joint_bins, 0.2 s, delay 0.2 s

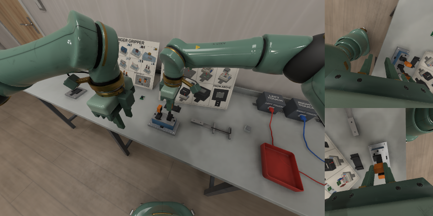R joints 112 17 -102 92 -108 96 158, 496 -36 158, 1 1 -100, -92 39 0, 25. L joints 101 35 -72 126 148 -131 32, 374 116 228, 1 -1 -100, 95 -32 1, 35. Torso joints 272. Base. Head 0 48. Camera 173 0 504, 67 0 -75, 0 -100 0

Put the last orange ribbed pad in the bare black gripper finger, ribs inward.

126 127 127 127 127 127 129 0 128 128 128 128 128 128 128 81 128 128 128 128 128 128
